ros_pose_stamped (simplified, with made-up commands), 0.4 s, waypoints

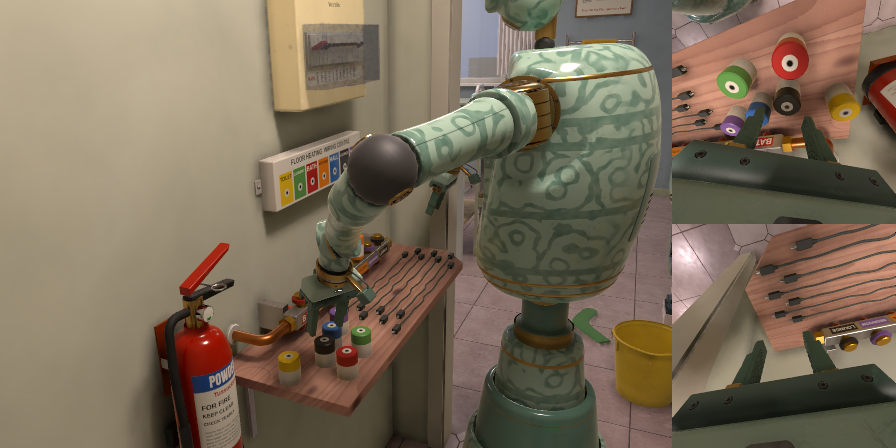R 356 -310 152, 34 0 -94, 1 100 0, 52. L 370 328 86, 27 -16 -95, 50 86 0, 52. Base. Camera -127 1197 615, 45 -84 -31, -89 -46 -4
right_pose: {position: {x: 0.3561, y: -0.3102, z: 0.1516}, orientation: {x: 0.003, y: 0.985, z: 0.000, w: 0.172}}
right_gripper: {position: 0.0516}
left_pose: {position: {x: 0.3695, y: 0.3282, z: 0.0860}, orientation: {x: 0.257, y: 0.954, z: -0.042, w: 0.151}}
left_gripper: {position: 0.0520}
base: {forward: 0.0000, left: 0.0000, turn_left: 0.000}

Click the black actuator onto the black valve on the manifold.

right_pose: {position: {x: 0.3559, y: -0.3098, z: 0.1517}, orientation: {x: 0.003, y: 0.985, z: 0.000, w: 0.172}}
left_pose: {position: {x: 0.3725, y: 0.3288, z: 0.0349}, orientation: {x: 0.257, y: 0.954, z: -0.042, w: 0.151}}
